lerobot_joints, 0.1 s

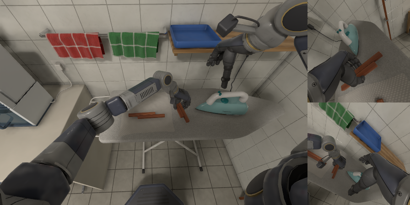R joints 58 95 -45 111 -99 107 -133, 434 -239 1244, 0 0 -100, 100 0 0, 96, tips 15 -12 123, 21 106 124, 4 106 125, -13 107 122, -28 104 102. L joints -11 68 -65 47 79 -60 -38, 523 -187 944, 0 0 -100, -9 100 0, 31, tips 14 -20 124, 20 -66 125, 5 -65 125, -13 -64 122, -28 -90 109. Torso joints 637. Base. Camera 111 -7 1494, 64 -4 -77, -7 -100 0
{"right_j1.pos": 58.2, "right_j2.pos": 95.0, "right_j3.pos": -44.7, "right_j4.pos": 110.5, "right_j5.pos": -99.2, "right_j6.pos": 107.2, "right_j7.pos": -133.5, "right_grip.pos": 100, "right_thumb_x.pos": 15.0, "right_thumb_y.pos": -12.0, "right_thumb_z.pos": 123.1, "right_index_x.pos": 21.1, "right_index_y.pos": 105.6, "right_index_z.pos": 124.2, "right_middle_x.pos": 4.0, "right_middle_y.pos": 106.3, "right_middle_z.pos": 125.3, "right_ring_x.pos": -12.5, "right_ring_y.pos": 106.7, "right_ring_z.pos": 121.6, "right_little_x.pos": -28.1, "right_little_y.pos": 104.4, "right_little_z.pos": 102.2, "left_j1.pos": -10.8, "left_j2.pos": 67.7, "left_j3.pos": -65.3, "left_j4.pos": 46.6, "left_j5.pos": 78.9, "left_j6.pos": -60.4, "left_j7.pos": -38.2, "left_grip.pos": 33, "left_thumb_x.pos": 14.1, "left_thumb_y.pos": -19.5, "left_thumb_z.pos": 124.1, "left_index_x.pos": 20.1, "left_index_y.pos": -66.4, "left_index_z.pos": 125.2, "left_middle_x.pos": 4.9, "left_middle_y.pos": -65.4, "left_middle_z.pos": 125.3, "left_ring_x.pos": -12.7, "left_ring_y.pos": -63.6, "left_ring_z.pos": 121.9, "left_little_x.pos": -27.9, "left_little_y.pos": -90.4, "left_little_z.pos": 108.9, "t1.pos": 637.1, "forward.pos": 0.0, "left.pos": 0.0, "turn_left.pos": 0.0}

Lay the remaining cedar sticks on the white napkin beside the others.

{"right_j1.pos": 58.2, "right_j2.pos": 95.0, "right_j3.pos": -44.7, "right_j4.pos": 110.5, "right_j5.pos": -99.2, "right_j6.pos": 107.2, "right_j7.pos": -133.5, "right_grip.pos": 100, "right_thumb_x.pos": 14.9, "right_thumb_y.pos": -12.0, "right_thumb_z.pos": 123.1, "right_index_x.pos": 21.1, "right_index_y.pos": 105.6, "right_index_z.pos": 124.3, "right_middle_x.pos": 3.9, "right_middle_y.pos": 106.3, "right_middle_z.pos": 125.3, "right_ring_x.pos": -12.6, "right_ring_y.pos": 106.7, "right_ring_z.pos": 121.6, "right_little_x.pos": -28.2, "right_little_y.pos": 104.3, "right_little_z.pos": 102.2, "left_j1.pos": -6.2, "left_j2.pos": 66.6, "left_j3.pos": -67.5, "left_j4.pos": 55.0, "left_j5.pos": 73.0, "left_j6.pos": -59.2, "left_j7.pos": -25.4, "left_grip.pos": 17, "left_thumb_x.pos": 13.1, "left_thumb_y.pos": -33.9, "left_thumb_z.pos": 121.2, "left_index_x.pos": 20.7, "left_index_y.pos": -59.3, "left_index_z.pos": 123.1, "left_middle_x.pos": 5.0, "left_middle_y.pos": -61.0, "left_middle_z.pos": 124.0, "left_ring_x.pos": -12.5, "left_ring_y.pos": -60.5, "left_ring_z.pos": 120.9, "left_little_x.pos": -27.7, "left_little_y.pos": -90.5, "left_little_z.pos": 108.9, "t1.pos": 637.1, "forward.pos": -0.1, "left.pos": 0.2, "turn_left.pos": 0.0}
